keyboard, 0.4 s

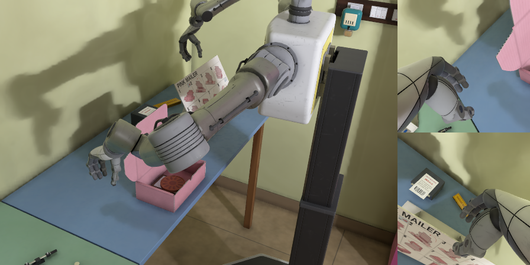R 0 734 1940, 35 92 -19, -81 40 43, 52, tips 13 16 134, 25 85 136, 6 85 135, -11 86 131. L -257 837 1132, 0 100 0, 75 0 -67, 40, tips 14 -22 134, 25 -79 136, 6 -79 135, -11 -80 131. Base. Camera 1051, 2 51 86, 100 -3 0

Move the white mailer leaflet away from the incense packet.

R> d15 f32 s10 x20 thumb 1 16 -2 index -1 -11 -1 middle 0 -6 -1 ring 0 -8 0
